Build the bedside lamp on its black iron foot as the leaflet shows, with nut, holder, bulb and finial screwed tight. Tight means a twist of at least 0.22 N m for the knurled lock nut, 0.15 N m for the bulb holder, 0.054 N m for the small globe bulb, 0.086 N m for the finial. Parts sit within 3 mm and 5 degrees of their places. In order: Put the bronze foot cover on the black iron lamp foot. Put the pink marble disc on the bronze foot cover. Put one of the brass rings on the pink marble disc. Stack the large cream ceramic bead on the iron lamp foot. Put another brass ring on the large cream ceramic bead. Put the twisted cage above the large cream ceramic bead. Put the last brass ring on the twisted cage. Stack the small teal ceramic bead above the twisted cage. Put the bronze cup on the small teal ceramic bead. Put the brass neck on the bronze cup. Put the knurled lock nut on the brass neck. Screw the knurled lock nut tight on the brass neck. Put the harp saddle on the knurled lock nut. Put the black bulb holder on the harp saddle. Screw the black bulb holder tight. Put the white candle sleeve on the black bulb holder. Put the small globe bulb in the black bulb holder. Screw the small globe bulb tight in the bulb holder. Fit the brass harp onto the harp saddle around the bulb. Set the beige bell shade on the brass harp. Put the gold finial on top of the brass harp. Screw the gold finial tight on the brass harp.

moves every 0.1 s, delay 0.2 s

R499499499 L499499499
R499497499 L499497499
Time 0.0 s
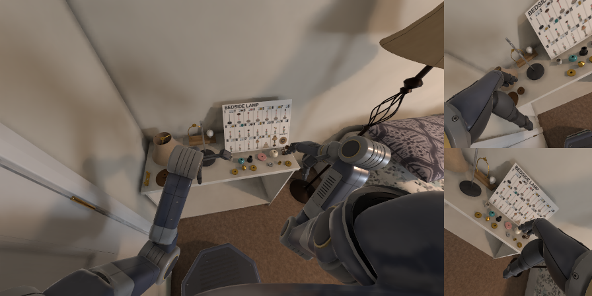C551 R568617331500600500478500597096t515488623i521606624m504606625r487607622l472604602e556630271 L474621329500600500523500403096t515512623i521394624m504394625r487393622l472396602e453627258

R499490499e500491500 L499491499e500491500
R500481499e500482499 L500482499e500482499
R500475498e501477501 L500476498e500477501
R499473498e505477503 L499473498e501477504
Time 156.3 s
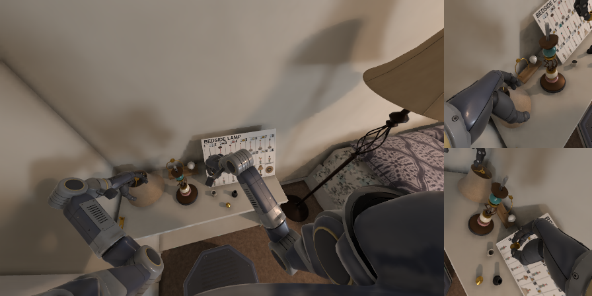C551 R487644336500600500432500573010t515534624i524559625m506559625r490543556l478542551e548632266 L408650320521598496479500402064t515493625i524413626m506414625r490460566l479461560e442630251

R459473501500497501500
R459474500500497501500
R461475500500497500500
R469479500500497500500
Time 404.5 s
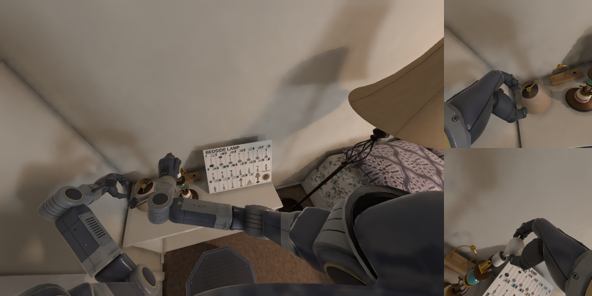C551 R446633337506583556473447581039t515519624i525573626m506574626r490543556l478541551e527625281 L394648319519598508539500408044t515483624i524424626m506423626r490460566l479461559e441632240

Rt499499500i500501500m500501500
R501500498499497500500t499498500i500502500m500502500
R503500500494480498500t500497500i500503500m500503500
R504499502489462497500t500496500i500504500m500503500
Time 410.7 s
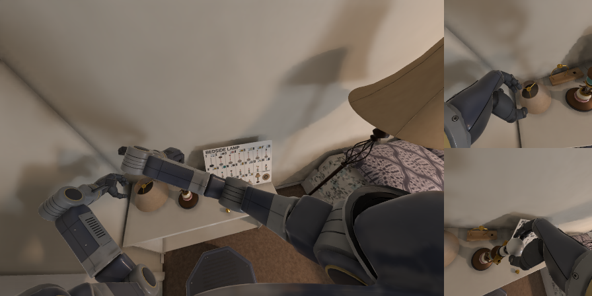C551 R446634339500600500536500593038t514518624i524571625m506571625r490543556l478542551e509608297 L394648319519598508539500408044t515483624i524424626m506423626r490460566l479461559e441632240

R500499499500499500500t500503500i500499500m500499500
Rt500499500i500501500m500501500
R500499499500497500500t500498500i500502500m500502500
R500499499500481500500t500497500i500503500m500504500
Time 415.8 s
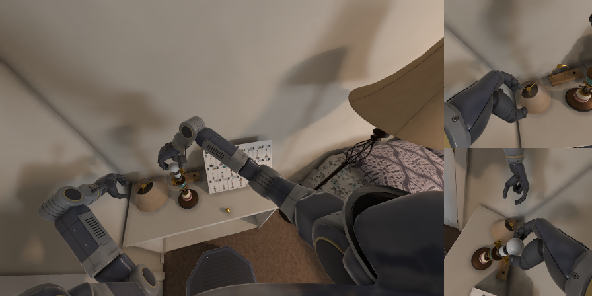C551 R445633338500600500400500499038t514518624i524572625m506572625r490542556l478542551e535611307 L393648318519598508539500408044t515483624i524424626m506423626r490460566l479461559e441632240

R501500499500544500500t502513498
R501500499500544499500
R501499499500543499500
R501499499500543499500
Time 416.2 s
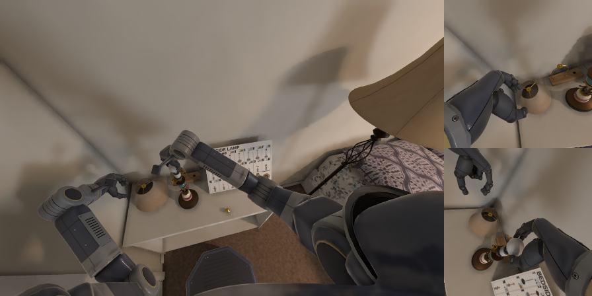C551 R445633338500600500420500560038t514518624i524572625m506572625r490543556l478542551e533616300 L393648318519598508539500408044t515483624i524424626m506423626r490460566l479461559e441632240

R501500499500544499500
R501499499501544499500e467484501
R501499499501540499500
R501499499500525499500
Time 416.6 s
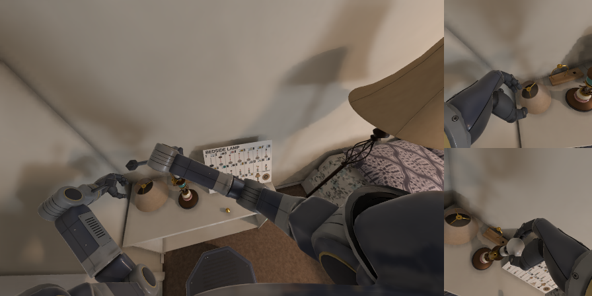C551 R446633338500600499474501597038t514518624i524572625m506572625r490543556l478542551e521614298 L393648319519598508539500408044t515483624i524424626m506423626r490460566l479461559e441632240

Rt503513498i500494499
hold
R501499499500500500500
hold
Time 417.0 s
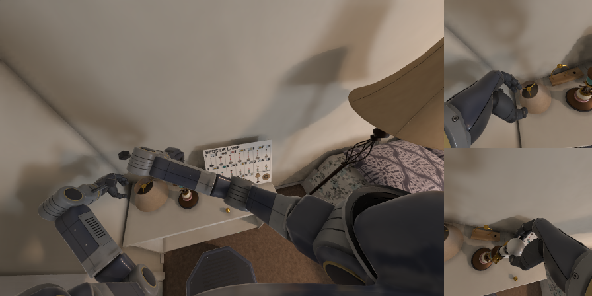C551 R446634339500600500521500598038t514518624i524572625m506572625r490543556l478542551e513610298 L394648319519598508539500408044t515483624i524424626m506423626r490460566l479461559e441632240

Rt503510499i499495499m500496499
Rt501503500i500498500m500499500
Rt500499500i500501500m500501500
Rt500498500i500502500m500502500
R501499499500497500500t500497500i500504500m500503500
R501500499500482500500t500496500i500504500m500504500
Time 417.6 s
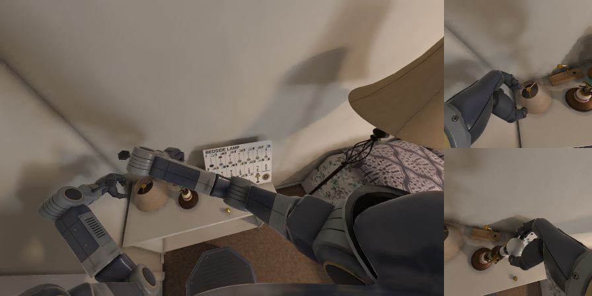C551 R446634339500600500521500598040t514517624i524572626m506572625r490543556l478542551e513610298 L393648319519598508539500408044t515483624i524424626m506423626r490460566l479461559e441632240

R501500499500466500500i500506500m500506500r500498504l501498503
R502500499500458500500t501498500l501497504
R503499499500457500500t501500500r500498507l500499504
R502499499499457501500l500499503e529507505
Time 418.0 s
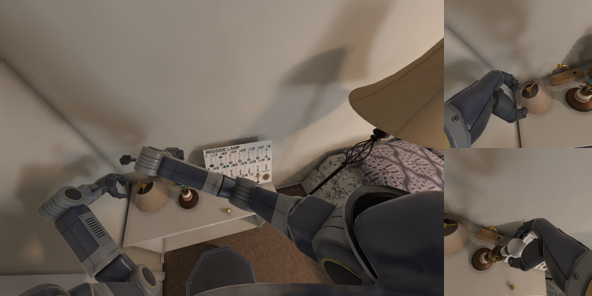C551 R446634339500600500494500600049t514513624i524577626m506577625r490543556l478542551e519613298 L394648319519598508539500408044t515483624i524424626m506423626r490460566l479461559e441632240

R501500499499457501500r500500504
R501500499500457500500r500500502l500500502
R500499499500457500500r500500502l500500502
R501499499500457501500r500500502
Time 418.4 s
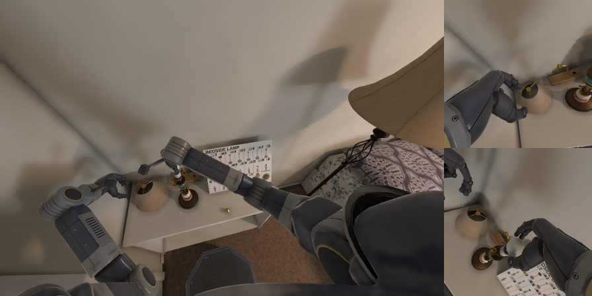C551 R445633338500600500434500575052t515513624i524580625m506580625r490540563l478539556e531616300 L393648319519598508539500408044t515483624i524424626m506423626r490460566l479461559e440632240

R502500499499457501500l501500502
R502500499499457500500
R501499499499457500500
R501499499499457500500
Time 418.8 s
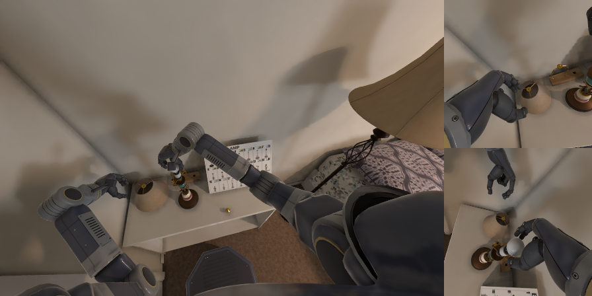C551 R445633338500600501404500527052t515513624i524580625m506580625r490541565l478539558e535613305 L393648319519598508539500408044t515483624i524424626m506423626r490460566l479461559e441632240

R501499499500457501500
R501499499500457501500
R501498498500460500500
R501498498500475500500
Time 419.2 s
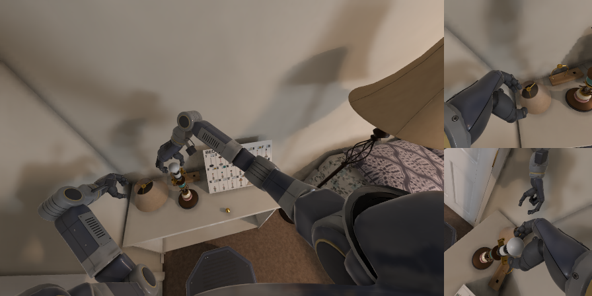C551 R445634338501600500407501463052t515513624i524580625m506580625r490541566l479539559e529603313 L393648318519598508539500408044t515483624i524424626m506423626r490460566l479461559e441632240

hold
hold
hold
hold
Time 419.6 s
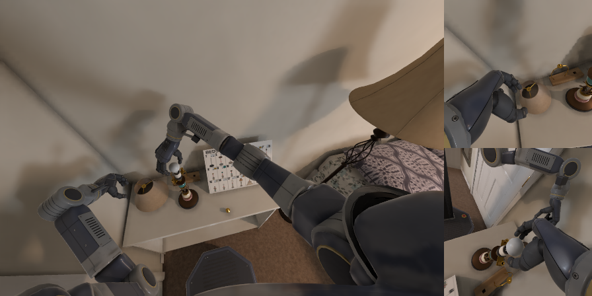C551 R445633338500600500434500425052t515513624i524580625m506580625r490541566l479539559e521594316 L394648318519598508539500408044t515483624i524424626m506423626r490460566l479461559e441632240

hold
R502500500
hold
R502500499
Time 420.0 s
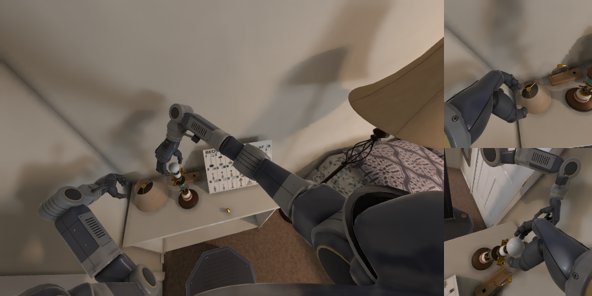C551 R445633338500600500434500425052t515513624i524580625m506580625r490541566l479539559e521594316 L393648318519598508539500408044t515483624i524424626m506423626r490460566l479461559e441632240

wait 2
Rt500504500i499496500m500496500
Rt500505500i499495500m500495500
Rt500505500i500495500m500495500
Rt500505500i500495500m500495500
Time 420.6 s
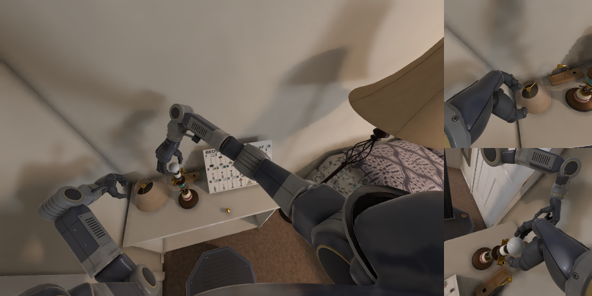C551 R446634338500600500434500425048t515515624i524578626m506578625r490541566l479539559e521594316 L394648318519598508539500408044t515483624i524424626m506423626r490460566l479461559e441632240

Rt500504500i500495500m500495500
Rt500499500i500499500m500495500
Rt500503499i500498499m500499499
Rt501508499i500496499m500497499r500500498l500500499
Rt501512498i499495499m500497498r500500497l500500497
Rt501509499i499496500
Rr500500497
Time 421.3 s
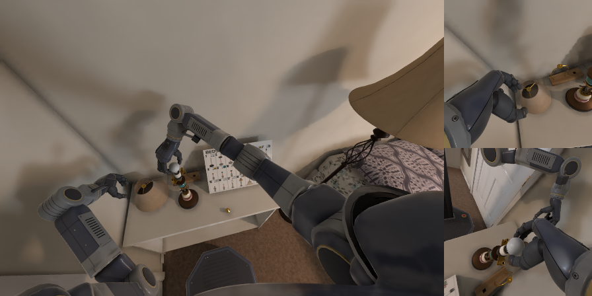C551 R446634338500600500434500425040t515518624i524573625m506573625r490541565l479540559e521594316 L394648318519598508539500408044t515483624i524424626m506423626r490460566l479461559e441632240

Rm500496499r500500497l501501498
Ri500495499l501501498
Rt500509499r500500497l501501498
Rl500500498
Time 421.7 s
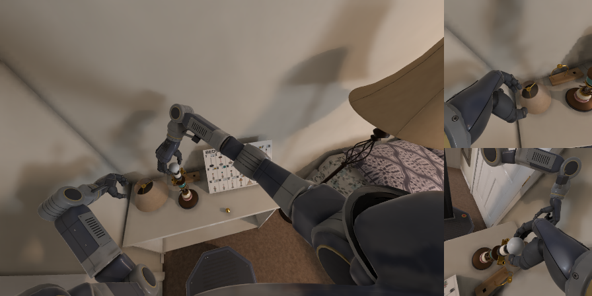C551 R446634338500600500434500425039t515519624i523573626m506573625r490541562l479540556e521594316 L394648318519598508539500408044t515483624i524424626m506423626r490460566l479461559e441632240

Rr500501497l500500498
Rl500500498
Rt501510498i499495499m500495499r500501498l500501498
R501499499500503500500
R501499499500518500500r499501499
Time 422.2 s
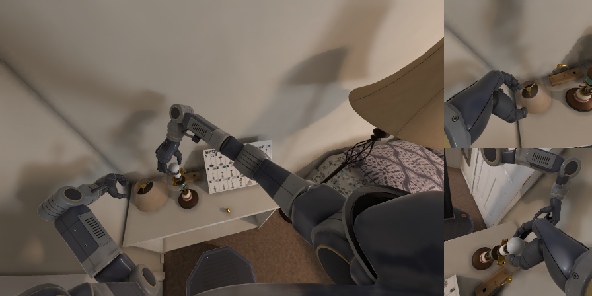C551 R446634338500600500434500425039t515519624i524573625m506573625r490541558l479541552e521594316 L394648318519598508539500408044t515483624i524424626m506423626r490460566l479461559e441632240

R502499499500534500500e528526492
R502499499500542501500r499501499
R502499499500543501500t500511498i499494499r500501499
R501499499500543500500
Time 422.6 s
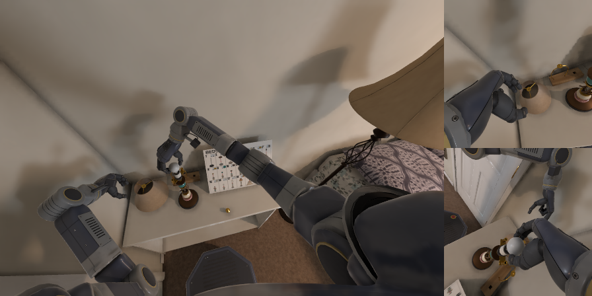C551 R446634338501600500416501445039t515519624i524573625m506573625r490542556l478541551e528600314 L394648318519598508539500408044t515483624i524424626m506423626r490460566l479461559e441632240

R501499499500543500500
R501499499500544500500
R501499499500544500500
R501499499500543500500
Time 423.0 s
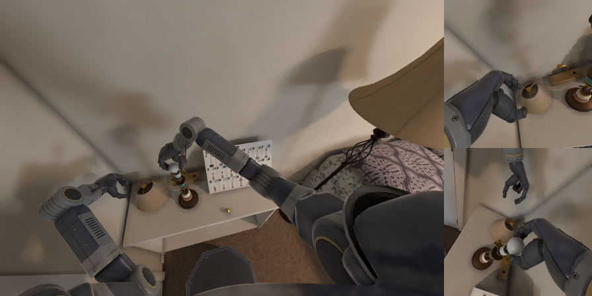C551 R446634338500600500400500500038t515520624i524573625m506573625r490543556l478542551e536611307 L393647318519598508539500408044t515483624i524424626m506423626r490460566l479461559e441632240

R501499500500543499500
R501499500500543499500e482499496
R501499500501544499500
R501499500501544500500
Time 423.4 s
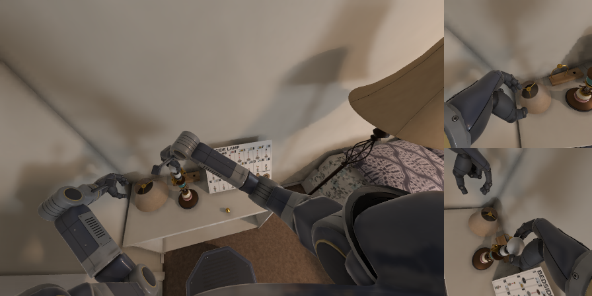C551 R446634338500600499421500561038t515520624i524573625m506573625r490543556l478541551e533616300 L393648318519598508539500408044t515483624i524424626m506423626r490460566l479461559e441632240

R501499500501544500500
R502499500500543499500
R502499500500540499500
R502499500500525500500
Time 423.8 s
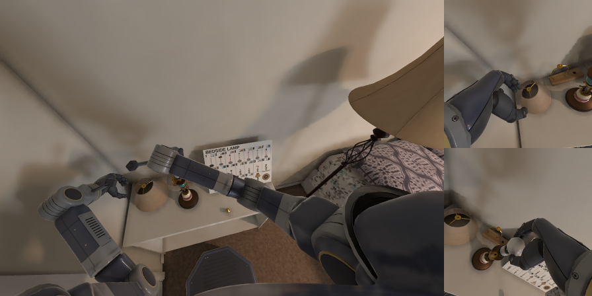C551 R446634338499600500476500597038t514519624i524573625m506573625r490543556l478541551e522614299 L393648319519598508539500408044t515483624i524424626m506423626r490460566l479461559e441632241

R502498500500509500500
Rt503511498i500495499
hold
Rt502509499i500497499m500497499
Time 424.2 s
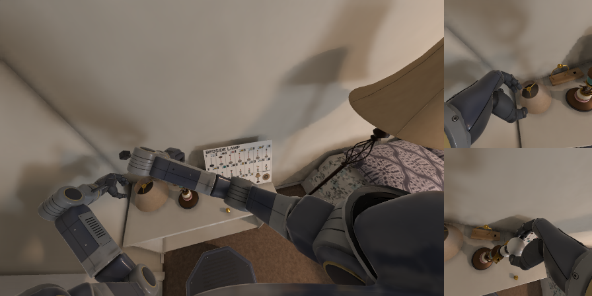C551 R446634339500600500522500597039t514519624i524572625m506573625r490543556l478541551e513610298 L394648319519598508539500408044t515483624i524424626m506423626r490460566l479461559e441632241

Rt499503500i499499500m500499500
R501499500t498500500i499501500m500501500
Rt499498500i500502500m500503500
R501499499500497500500t499498500i500504500m500504500
R502499499500482500500t500497500i500505500m500505500e516505505
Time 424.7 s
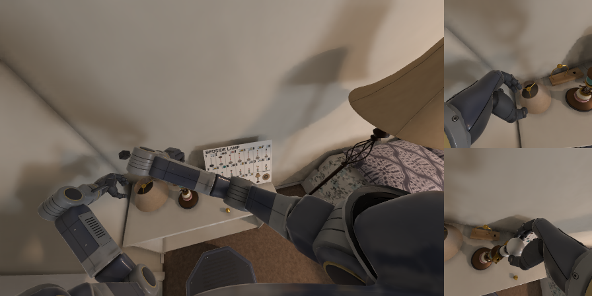C551 R446634339500600500522500597041t515517624i524573625m506573625r490543556l478541551e513610298 L394648319519598508539500408044t515483624i524424626m506423626r490460566l479461559e441632240

R502500499500465500500t500496500i500505500m500505500r500498504l500500503
R502500499500458500500t501497500i500504500m500504500r500499504l500499503
R501500498500457501500t501499500r500498507l501498506
R501500498499457501500l500499503
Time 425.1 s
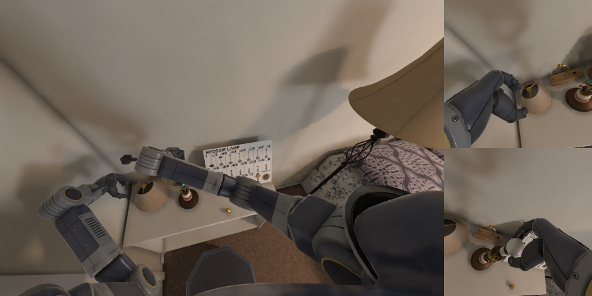C551 R446634339501600500495500600049t514514624i524578625m506578625r490542557l478541551e520612299 L394648319519598508539500408044t515483624i524424626m506423626r490460566l479461559e441632240

R501500498499457500500t500501500r500500504l500500503
R500499499500457500500r500500502l500500502e521498509
R500499499500457501500r500500502
R501499499499457501500
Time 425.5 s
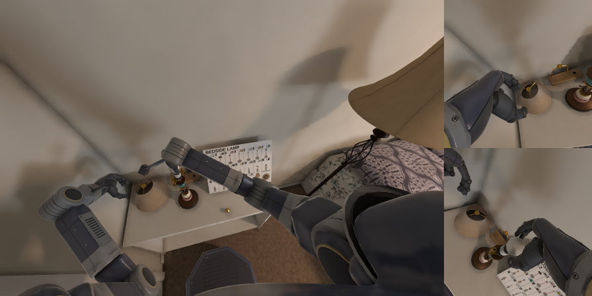C551 R446634338501600500435501576052t515513624i524580625m506580625r490540563l478540557e531616300 L393648319519598508539500408044t515483624i524424626m506423626r490460566l479461559e440632240

R502500499499457500500r500500502l500500501
R501499499500457500500r500500501
R501499499499457501500
R501499499499457501500l501499501
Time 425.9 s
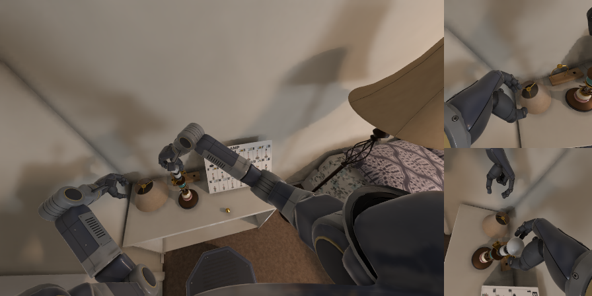C551 R445634338501600500404501529052t515513624i524580625m506580625r490540565l478540558e536612306 L393648319519598508539500408044t515483624i524424626m506423626r490460566l479461559e441632240

R501499499499457500500
R501499498500457500500
R501499498500460501500
R501498498500475501500
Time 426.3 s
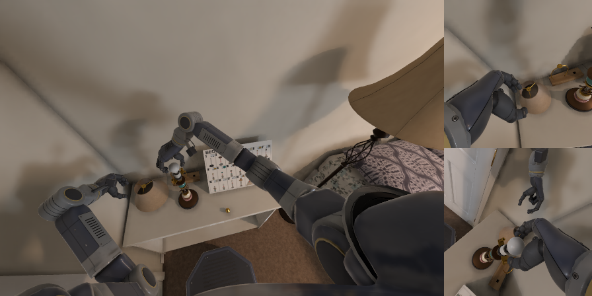C551 R446634338501600500410501457052t515513624i524580625m506580625r490540566l479539560e530602314 L393648318519598508539500408044t515483624i524424626m506423626r490460566l479461559e441632240

hold
R502500499500499500500
hold
hold
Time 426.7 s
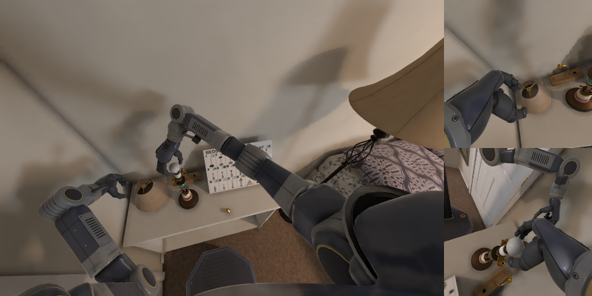C551 R446634338500600500433500426052t515513624i524580625m506580625r490540566l479539560e523594317 L394648318519598508539500408044t515483624i524424626m506423626r490460566l479461559e441632240

Rt500504500i500496500m500496500
R501499499t500505500i500495500m500495500
Rt500505500m500495500
Rt500504500i500495500m500495500
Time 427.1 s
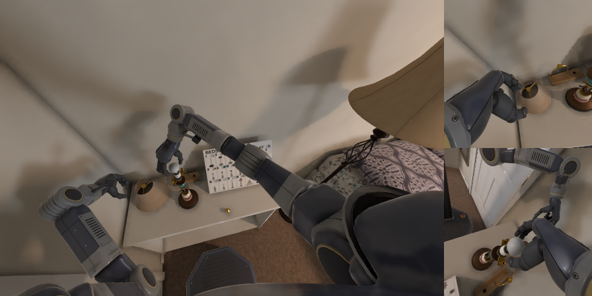C551 R446634338500600500433500426051t515514624i524580625m506580625r490540566l479539560e522594317 L393648318519598508539500408044t515483624i524424626m506423626r490460566l479461559e441632240

Rt500504500i500495500m500495500
Rt500499500m500495500
Rt500502500i500499500m500499500
Rt501507499i500498500m500498499r500500499l500500499
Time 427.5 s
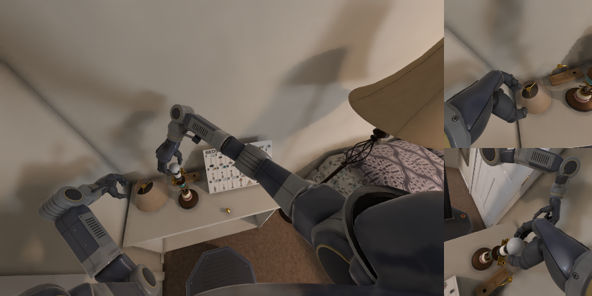C551 R446634338500600500433500426041t515518625i524574625m506574625r490540566l479539560e522594317 L394648318519598508539500408044t515483624i524424626m506423626r490460566l479461559e441632240

Rt501513498i500497499m500496498r500500497l500500497
Rt501513498i499496499m500495498l501500497
Rt501513498i499494499m500493498r500500497
Rr500500497l501501497
hold
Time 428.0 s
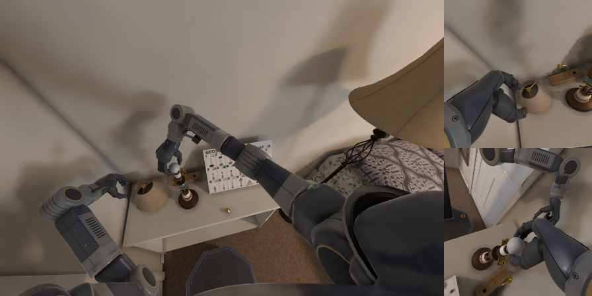C551 R446634338500600500433500426038t515520624i524573625m506573625r490540563l479539557e522594316 L394648318519598508539500408044t515483624i524424626m506423626r490460566l479461559e441632240

Rr500500497
Rr500500497l500500498
hold
Rr500501497l500500498
hold
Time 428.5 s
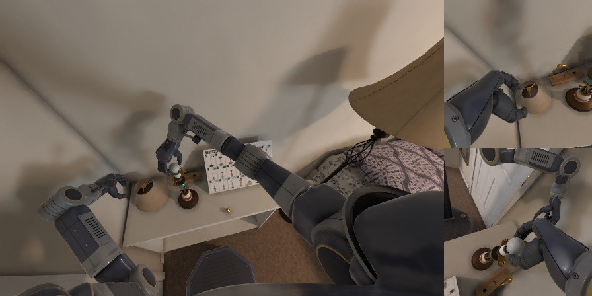C551 R446634338500600500433500426038t515519624i524573625m506573625r490540560l479540554e522594317 L394648318519598508539500408044t515483624i524424626m506423626r490460566l479461559e441632240

R501499499500503500500
R501499499500518500500r499501499l500501499
R502500499500535500500
R502500499501542500500e530529488
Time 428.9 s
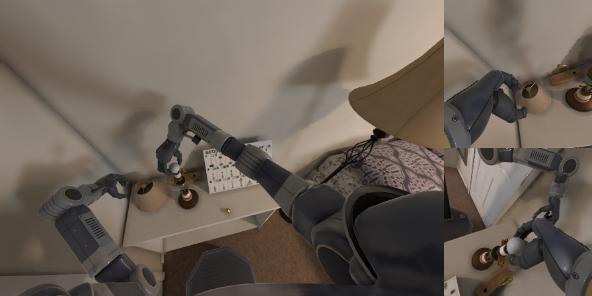C551 R446634338500600500429500430038t515519625i524573625m507572625r490541557l479540552e522594316 L394648318519598508539500408044t515483624i524424626m506423626r490460566l479461559e441632240

R502500499501543500500t500512498r500501499l500501499
R501500499500543500500
R501500499500543500500
R501500500500543500500
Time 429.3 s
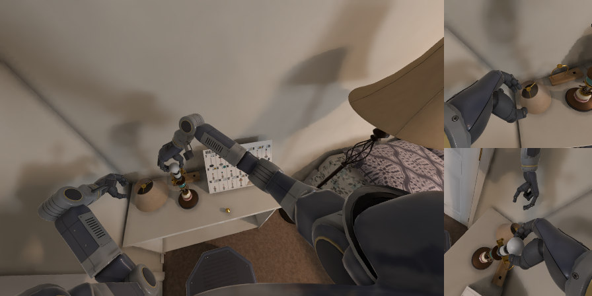C551 R446634338500600500401500485038t515520624i524573625m507573625r490542556l478541551e534606311 L393648318519598508539500408044t515483624i524424626m506423626r490460566l479461559e441632240

R501500500500543500500
R501500499500544500500
R501499500500544500500
R501499500500543500500
